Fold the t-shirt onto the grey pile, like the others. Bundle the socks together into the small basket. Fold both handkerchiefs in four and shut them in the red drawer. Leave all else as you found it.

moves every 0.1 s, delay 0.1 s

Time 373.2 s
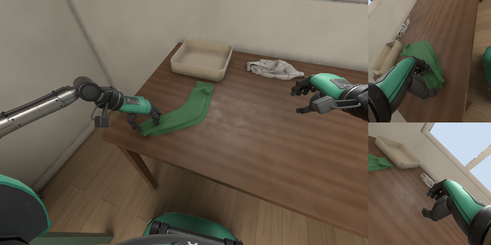C554 R582583329500594534501466594040t515520624i521574626m504574625r487575621l472577609e617569216 L463611328500600500407500464049t515485624i521421625m504421625r487420622l473418609e381556262 E512545

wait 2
L500502499
L499504499
L499505500
L500505500
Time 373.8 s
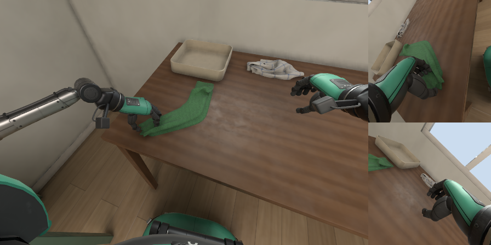C554 R582583329500594534501466594040t515520624i521574626m504574625r487575621l472577609e617569216 L463612328500600500407500464050t515485624i521421625m504421625r487420622l473418609e381556262 E512545

L500504500
L500504500
L500506500
L500499500m500499501
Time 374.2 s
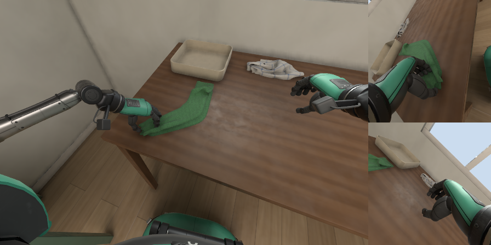C554 R582583330500594534501466594040t515520624i521574626m504574625r487575621l472577609e617569216 L463613328500600500407500464049t515485624i521421625m504421625r487420622l473418609e382557262 E512545

hold
hold
hold
hold
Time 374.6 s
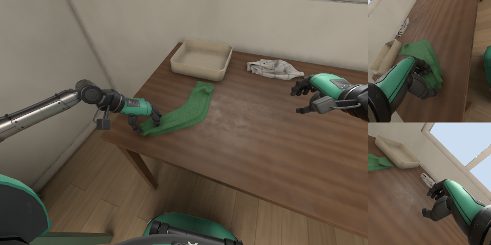C554 R582584329500594534501466594040t515520624i521574626m504574625r487575621l472577609e617569216 L463613328500600500407500464049t515485624i521421625m504421625r487420622l473418609e382557261 E512545

Lm500499500
hold
L499501500
L499502500
hold
L500502500m500499501
hold
L500503500
Li500499501
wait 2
Lt500495500i500505500m500505500r500505500l500505500
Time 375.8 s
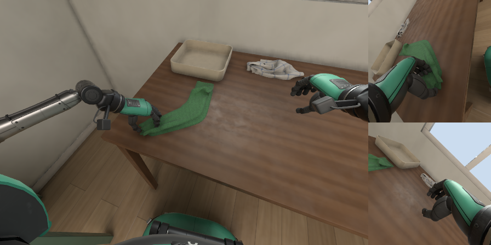C554 R582583330500594534501466594040t515520624i521574626m504574625r487575621l472577609e617569216 L463613328501600500407501464049t515485624i521421626m504421625r487420622l473418609e382557262 E512545

Li500506499
Lt500495500i500506499m500505500r500505500l500504500
Lt500496500i500506500m500505500r500505500l500505500
L498502499t500496500m500505500r500505500
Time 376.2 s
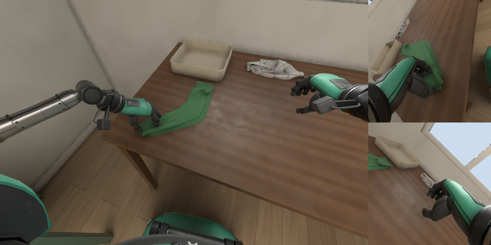C554 R582584329500594534501466594040t515520624i521574626m504574625r487575621l472577609e617569216 L463613328501600500407501464040t515481624i521426625m504426625r487425622l473423609e382557262 E512545

Lt500496500i500505500m500505500r500505500l500505500
Lt500496500i500506500m500505500r500505500l500505500
L499503500t500496500i500506500m500505500r500505500l500505500
Lt500496500i500506500m500505500r500505500l500505500
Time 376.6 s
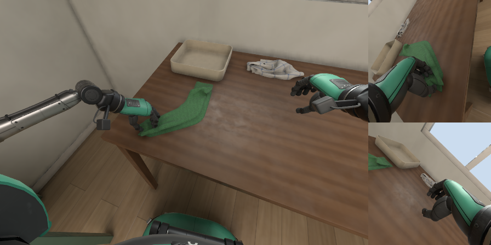C554 R582584329500594534501466594040t515520624i521574626m504574625r487575621l472577609e617569216 L463613328501600500407501464030t515476624i521431626m504432625r487432622l473430609e381557261 E512545

Lt500495500i500507500m500505500r500506500l500505500
Lt500495500i500507500m500505500r500505500l500505500
Lt500495500i500507499m500505500r500506500l500505500
Lt500495500i500507499m500505500r500506500l500505500
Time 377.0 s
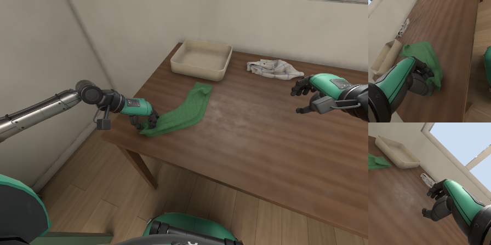C554 R582584330500594534501466594040t515520624i521574626m504574625r487575621l472577609e617569216 L463613328501600500407501464018t515471625i521438626m504438625r487439622l472436609e382557262 E512545

Lt500495500i500507499m500505500r500506500l500505500
Lt500495500i500505500m500504500r500506500l500505500
Lt500494500i500505500m500504500r500506500l500505500
Lt500494500i500506500m500504501r500506500l500505500
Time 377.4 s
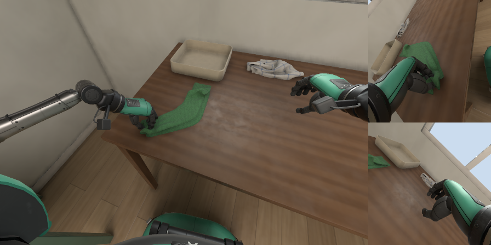C554 R582584330500594534501466594040t515520624i521574626m504574625r487575621l472577609e617569216 L463613328500600500407500464008t515466625i521444626m504443625r487446622l472442609e382557262 E512545

Lt500493499i500507499m500504500r500506500l500506500
L499503499t500492499i500502499m500505500l500506500
Lt500492499m500506499
Lt500496499m500506500
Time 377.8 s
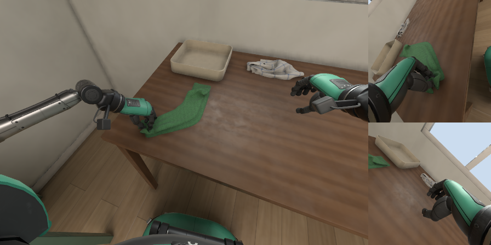C554 R582584330500594534501466594040t515520624i521574626m504574625r487575621l472577609e617569216 L463613328500600500407500464002t515464626i521446626m504447626r487453622l472449610e382557262 E512545

Lt501491498i499505499m500502499
Lt502480493i499511497m500505497
Lt503469487i499516494m501507496
L499502500t504466484i499518492m501509495
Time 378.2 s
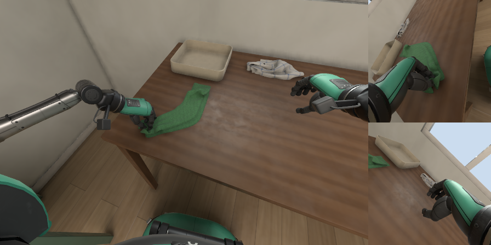C554 R582584330500594534501466594040t515520624i521574626m504574625r487575621l472577609e617569216 L463613328500600500407500464000t514462626i521447626m503448626r487453622l472451609e382557262 E512545

hold
hold
L499503500
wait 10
L500502500
hold
hold
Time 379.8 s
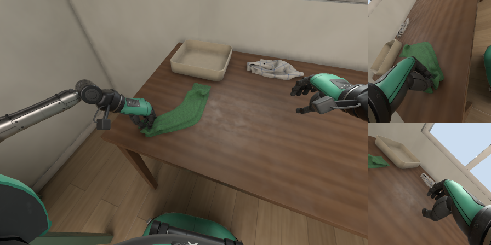C554 R582583330500594534501466594040t515520624i521574626m504574625r487575621l472577609e617569216 L463613328500600500407500464000t512461625i517447626m503448625r487453622l472451609e382557262 E512545

hold
L501497500
L502494500
L504489501500499500500
L505485502500498500500
L505482502500498500500
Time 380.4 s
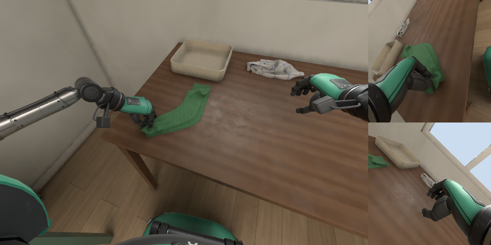C554 R582583329500594534501466594040t515520624i521574626m504574625r487575621l472577609e617569216 L464610328500600500407500463000t512461625i517447626m504448626r487453622l472451609e382557262 E512545

L505482501500498500500
L506482501500498500500
L506482502
L504486502500499500500
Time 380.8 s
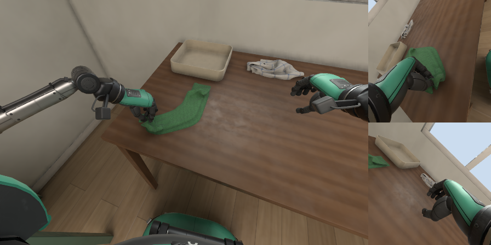C554 R582583329500594534501466594040t515520624i521574626m504574625r487575621l472577609e617569216 L466602329500600500408500460000t512461625i517447626m504448626r487453622l472451609e382556264 E512545

L503490501500499500500
hold
L500498500
hold
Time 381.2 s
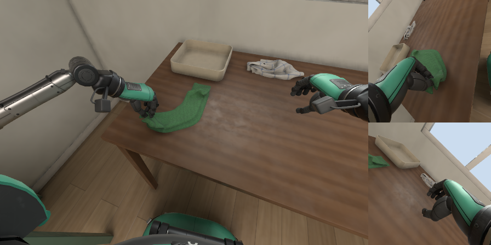C554 R582583329500594534501466594040t515520624i521574626m504574625r487575621l472577609e617569216 L467598330500600500409500459000t512461625i517447626m504448626r487453622l472451609e383557265 E512545

hold
L506493500500498500500
L514485501500496500500
L521478503500495500500
L526474505500493500500
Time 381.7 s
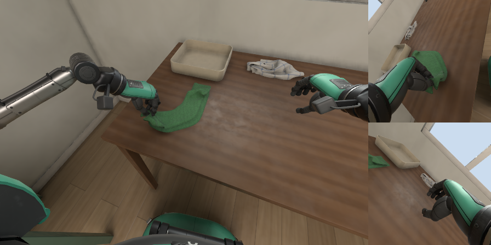C554 R582583329500594534501466594040t515520624i521574626m504574625r487575621l472577609e617569216 L470595330500600500410500457000t512461625i517447626m504448626r487453622l472451609e385558267 E512545

L528473507500492500500
L528475508500492500500
L527480510501492500500
L526484512501492500500
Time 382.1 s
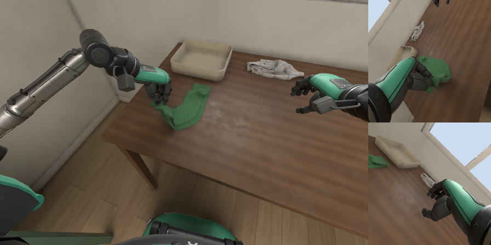C554 R582584329500594534501466594040t515520624i521574626m504574625r487575621l472577609e617569216 L482584333500600500415500447000t512461625i517447626m504448626r487453622l472451609e394564278 E512545

L524488514500493500500
L523492516500492499500
L523497519500491499500
L522500521501489500500
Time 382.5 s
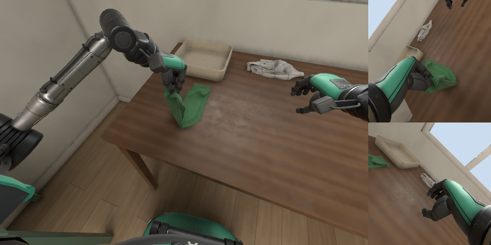C554 R582584329500594534501466594040t515520624i521574626m504574625r487575621l472577609e617569216 L492579339500600500422500437000t512461625i517447626m504448626r487453622l472451609e406566288 E512545

L523502524501488500500
L523504527501488500500
L522506529501488500500
L521507529501488500500
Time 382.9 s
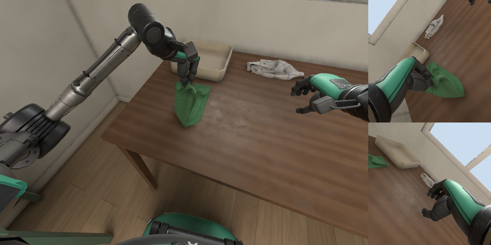C554 R582583329500594534501466594040t515520624i521574626m504574625r487575621l472577609e617569216 L502580349500600500434500425000t512461625i517447626m504448626r487453622l472451609e418567295 E512545

L518508529501488499500
L515510528501489499500
L511513526501491500500
L509515524501494500500t507468485
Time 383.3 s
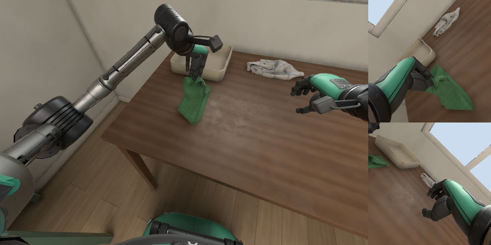C554 R582584329500594534501466594040t515520624i521574626m504574625r487575621l472577609e617569216 L510583362500600500448500415000t512461625i517447626m504448626r487453622l472451609e430566300 E512545

L508520523500495500500
L508525522500496500500
L507529521501496500500
L506530520501495499500
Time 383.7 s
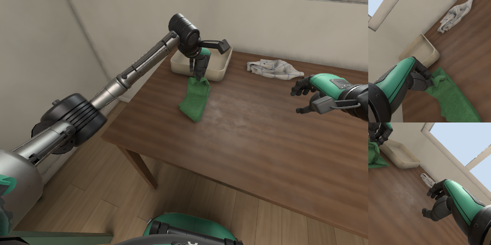C554 R582584329500594534501466594040t515520624i521574626m504574625r487575621l472577609e617569216 L514592372499600499455499411000t512461625i517447626m504448626r487453622l472451609e438566301 E512545

L505526515501496499500
L503520510501497500500
L501511505
hold
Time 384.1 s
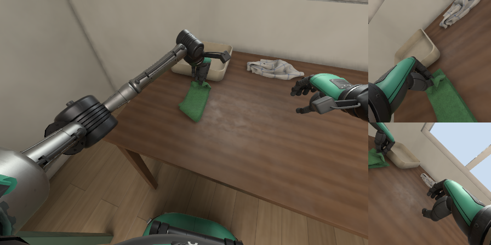C554 R582584329500594534501466594040t515520624i521574626m504574625r487575621l472577609e617569216 L517602378500600499460499408000t512461625i517447626m504448626r487453622l472451609e444567301 E512545

hold
L499500500
hold
L500501500
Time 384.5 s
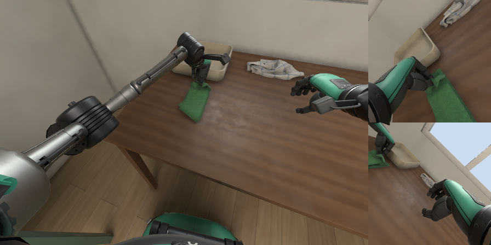C554 R582584329500594534501466594040t515520624i521574626m504574625r487575621l472577609e617569216 L517603379500600500460500408000t512461625i517447626m504448626r487453622l472451609e444567301 E512545

L500504502
L501508503
L502510503
L502510503
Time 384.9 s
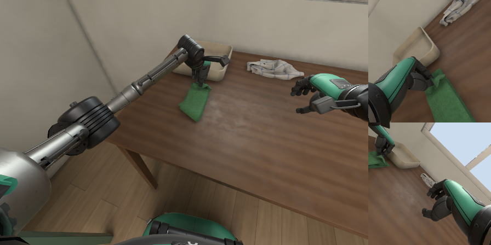C554 R582584329500594534501466594040t515520624i521574626m504574625r487575621l472577609e617569216 L517606380500600500460500408000t512461625i517447626m504448626r487453622l472451609e445568301 E512545

L501506502
hold
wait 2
Lt507468486m501509496
Lt505480492i503508496m501501498r499492501l498493501
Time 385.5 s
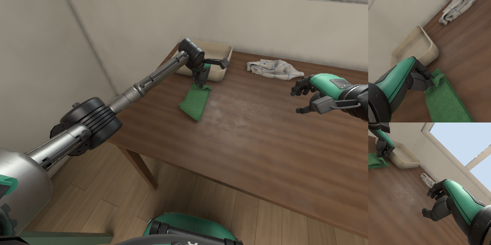C554 R582584329500594534501466594040t515520624i521574626m504574625r487575621l472577609e617569216 L517608381500600500460500408000t512461625i517447626m504447626r487453622l472451609e446568300 E512545

Lt504504498i503490500m500487499r499479502l498484502
Lt503521500i502481501m500482500r498470501l500472500
Lt502526500i502477500m500478500r501481499
Li501483499r502492498
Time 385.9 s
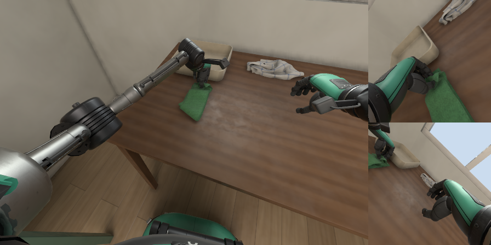C554 R582584329500594534501466594040t515520624i521574626m504574625r487575621l472577609e617569216 L517608381500600500460500408023t515471624i520434626m504433625r486429624l470429611e446568300 E512545

Lt500508500i501492499r502496498l501494499
Li500498500m500498500l501497499
hold
hold
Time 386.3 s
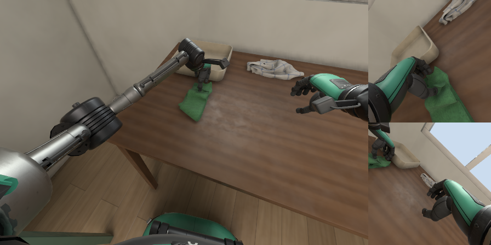C554 R582584329500594534501466594040t515520624i521574626m504574625r487575621l472577609e617569216 L517608381500600500460500408047t515484625i521422626m504422625r488422621l472420609e446568300 E512545

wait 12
L500491497t500502500i500498500m500498500r500497500l500498500
L499481495e493494503
L497473491
L496471487
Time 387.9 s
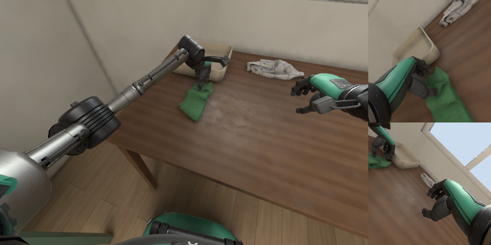C554 R582584329500594534501466594040t515520624i521574626m504574625r487575621l472577609e617569216 L517604380500600500460500408050t515485625i521421626m504421625r488420621l472418609e444567301 E512545

L495480484500501500500
L493492482500502500500
L492499479499502500500
L490501476499503500500
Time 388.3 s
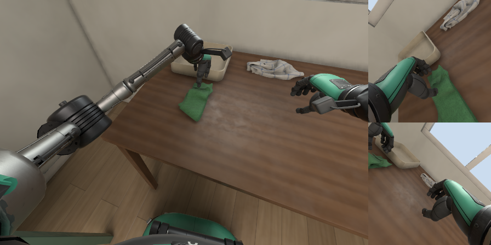C554 R582584329500594534501466594040t515520624i521574626m504574625r487575621l472577609e617569216 L515596373500600501459501409051t515486625i521420626m504420625r488419621l472418609e439567300 E512545

L489502472500503500500
L488505469499503500500
L487507466499503500500
L487509464499503500500
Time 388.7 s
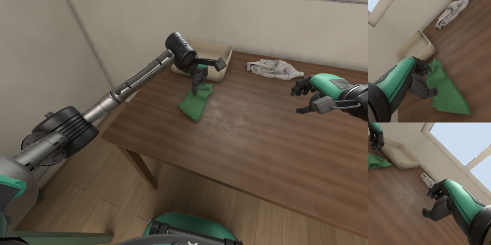C554 R582584329500594534501466594040t515520624i521574626m504574625r487575621l472577609e617569216 L511597361500600501455501411051t515486625i521420626m504420625r488419621l472418609e430572296 E512545

L488509469e476505487
L491507477499502500500
L496504487
L499502496
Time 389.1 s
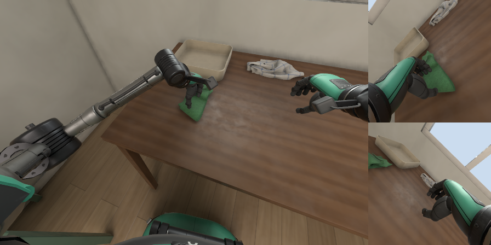C554 R582584329500594534501466594040t515520624i521574626m504574625r487575621l472577609e617569216 L506600348501600500452501412051t515486625i521420626m504420625r488419621l472418609e420574290 E512545

hold
hold
hold
hold
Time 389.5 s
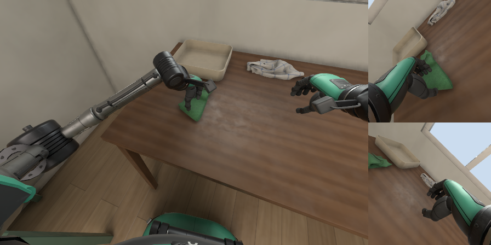C554 R582584329500594534501466594040t515520624i521574626m504574625r487575621l472577609e617569216 L505601347500600500452500412051t515486625i521420626m504420625r488419621l472418609e419575290 E512545

L500504499500501500500
L499510499501503500500
L499516499501505500500
L499518499500506500500
L499517499500505500500
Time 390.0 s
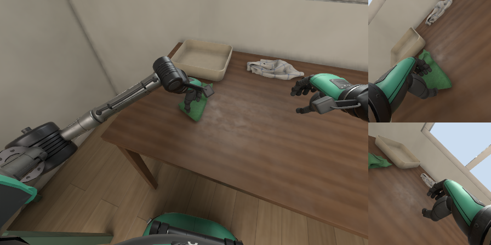C554 R582584329500594534501466594040t515520624i521574626m504574625r487575621l472577609e617569216 L505605347500600501448501414051t515486625i521420626m504420625r488419621l472418609e418576288 E512545

L499512499500504500500
L499506499
hold
L500500500
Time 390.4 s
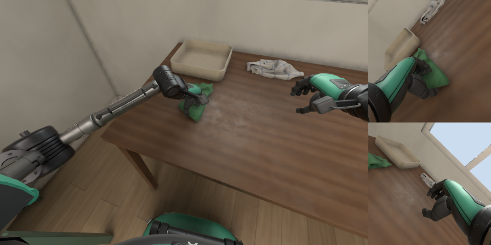C554 R582584329500594534501466594040t515520624i521574626m504574625r487575621l472577609e617569216 L505610347500600500443500418051t515486625i521420626m504420625r488419621l472418609e417576287 E512545

hold
L500500500
L500502500
L500504500
L500505500
L500505500
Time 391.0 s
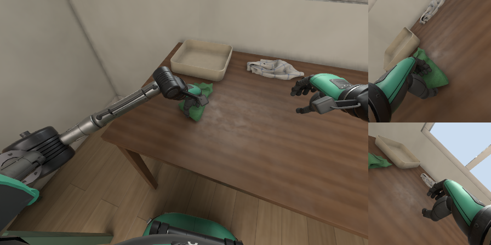C554 R582584329500594534501466594040t515520624i521574626m504574625r487575621l472577609e617569216 L505611347500600500443500418051t515486625i521420626m504420625r488419621l472418609e417577286 E512545

L500505500
L500499500m500499500
hold
Li500499500
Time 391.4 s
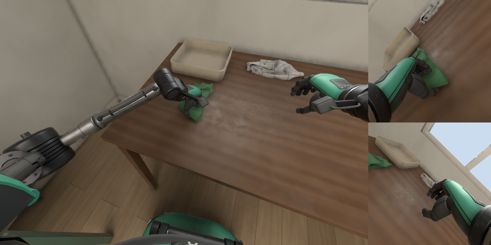C554 R582583330500594534501466594040t515520624i521574626m504574625r487575621l472577609e617569216 L505612347501600501443501418051t515486625i521420626m504420625r488419621l472418609e417577286 E512545

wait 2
Lm500499501
hold
L500501500
Li500499499
L500502499
hold
L500502500
L500503500m500499500
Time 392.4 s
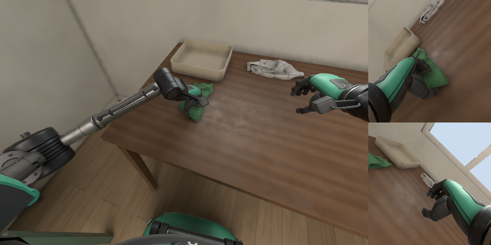C554 R582583329500594534501466594040t515520624i521574626m504574625r487575621l472577609e617569216 L505612347500600501443501418052t515486625i521419625m504420625r488419621l472418609e417577286 E512545

hold
Li501500501
Lm500498501
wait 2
Lt500496500i500504500m500503501r500504500l500505500
Lt500495500i500505500m500505500r500505500l500506500
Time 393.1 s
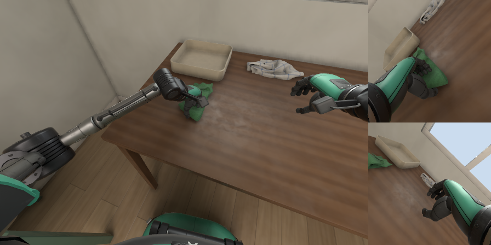C554 R582583330500594534501466594040t515520624i521574626m504574625r487575621l472577609e617569216 L505612347501600501443501418051t515486625i521420625m504420625r488419621l472418609e417577286 E512545

Lt500495500i500505500m500505500l500506500
Lt500495500i500505500m500505500r500505500l500506500
Lt500495500i500505500m500505500r500505500l500506500
Lt500495500i500505500m500505500l500506500
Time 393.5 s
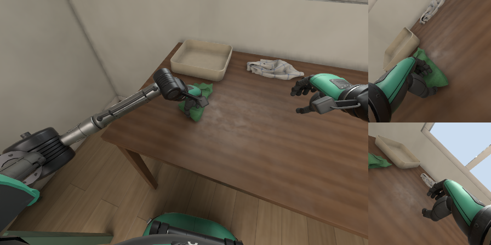C554 R582584329500594534501466594040t515520624i521574626m504574625r487575621l472577609e617569216 L505612347501600501443501418042t515481625i521424626m504424625r488425621l472425609e417577286 E512545

Lt500495500i500506500m500505500r500504500l500505500
L499503499t500495500i500506500r500504500l500505500
Lt500494500i500506500m500504501r500504500l500505500
Lt500494499i500506499m500504500r500504500l500505500
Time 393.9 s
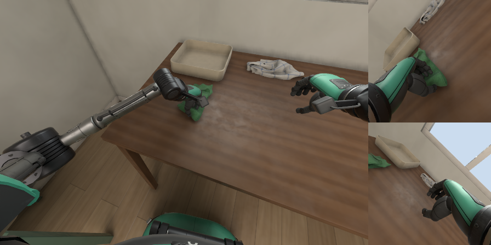C554 R582584329500594534501466594040t515520624i521574626m504574625r487575621l472577609e617569216 L505612347501600501443501418031t515475625i521430626m504429625r488430621l472432609e417577286 E512545

Lt500494499i500507499m500505500r500504500l500505500
Lt500495500i500506500m500505500r500504500l500505500
Lm500504500r500504500l500505500
L499503500t500496500i500505500m500504500r500504500l501505500
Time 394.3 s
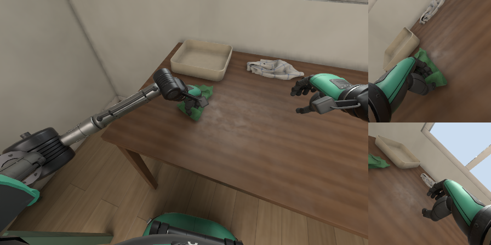C554 R582584329500594534501466594040t515520624i521574626m504574625r487575621l472577609e617569216 L505612347501600501443501418019t515469624i521436625m504434625r488435621l472438609e417577286 E512545

Lt499494499i500507499m500505500r500504500l501505500
Lt499494499i500507499r500504500l500505500
Lt500494499i500507499m500504500r500504500l500505500
Lt500494500i499506500m500505501r500505500l500505500
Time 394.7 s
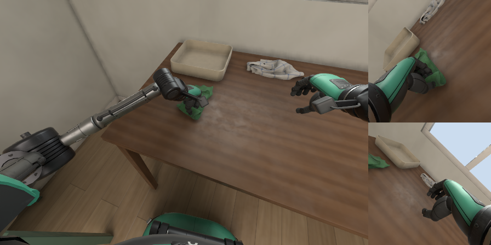C554 R582584330500594534501466594040t515520624i521574626m504574625r487575621l472577609e617569216 L505612347501600501443501418012t515466625i522441626m504438625r488440621l473445609e417577286 E512545

Lt500494500i499506500r500505500l500505500
Lt500493499i499502499m500505500r500505500
L499504499t500498499m500507499r500505500
Li500501499m500507499r500505500
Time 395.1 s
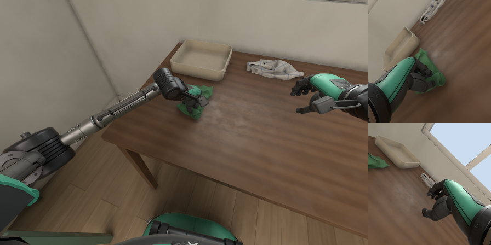C554 R582584330500594534501466594040t515520624i521574626m504574625r487575621l472577609e617569216 L505612347501600501443501418007t515465626i521443627m504442626r488445622l472451609e417577286 E512545

L499503499t501488496i500507498m500503498l500497500
Lt502477492i500512496m501504497
Lt503468487i499516494m501506496
Lt503468486i499517493
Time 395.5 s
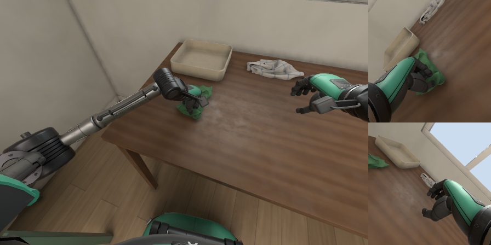C554 R582584329500594534501466594040t515520624i521574626m504574625r487575621l472577609e617569216 L505612347501600501443501418004t515464625i521445626m504445625r488449622l472449609e417577286 E512545

hold
Lm500507497
Li495516493
L500503500
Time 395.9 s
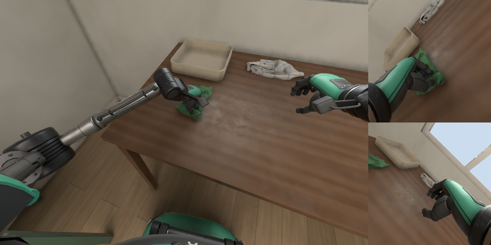C554 R582583330500594534501466594040t515520624i521574626m504574625r487575621l472577609e617569216 L505612347500600500443501418002t517462625i525445626m504445625r487448623l472448609e417577286 E512545

hold
hold
hold
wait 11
L499496501
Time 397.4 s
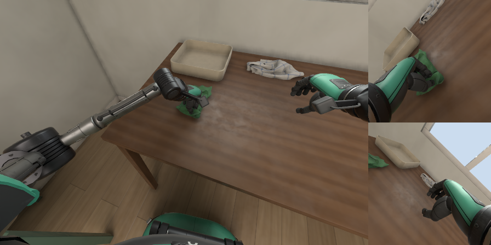C554 R582583330500594534501466594040t515520624i521574626m504574625r487575621l472577609e617569216 L505612347501600500443501418002t514462625i519444626m504445625r487449622l472448609e417577286 E512545

L499490502500499501500
L500484505500498501500
L502478507
L503477509500498500500
